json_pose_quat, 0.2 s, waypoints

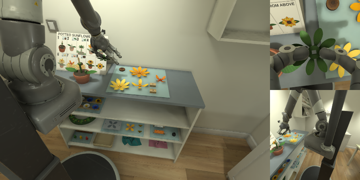R 574 108 186, 40 7 -91, 18 -98 1, 18, tips 0 -23 158, 30 102 173, 0 18 161, -30 102 173. Base. Camera -149 -453 608, 72 31 -62, 44 -90 5
{"arm": {"position": [0.574, 0.108, 0.186], "rotation": [0.016, -0.974, -0.089, -0.208], "gripper": 0.018, "thumb": [0.000, -0.023, 0.158], "index": [0.030, 0.102, 0.173], "middle": [0.000, 0.018, 0.161], "ring": [-0.030, 0.102, 0.173]}, "base": [0.000, 0.000, 0.000]}

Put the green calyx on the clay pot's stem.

{"arm": {"position": [0.546, 0.149, 0.212], "rotation": [0.012, -0.976, -0.081, -0.204], "gripper": 0.003, "thumb": [0.000, -0.018, 0.156], "index": [0.030, 0.096, 0.176], "middle": [0.000, 0.011, 0.157], "ring": [-0.030, 0.096, 0.175]}}
